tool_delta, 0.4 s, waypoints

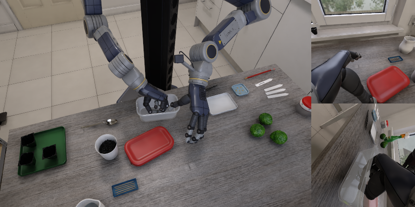R 5 636 426, 6 86 -50, 99 0 13, 0, tips 17 38 106, 19 52 108, 6 45 62, -10 42 56, -22 42 51. L 71 541 326, -53 80 -29, -39 8 92, 96, tips 15 20 118, 21 -113 121, 4 -115 121, -12 -115 117, -28 -111 98. Camera 649, -1 80 60, 100 1 0

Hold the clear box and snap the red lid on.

R500500500500500500508t500493501i499511500m500499506r500499503l501498504 L500500500t500500500i500497497m500501500l500499499
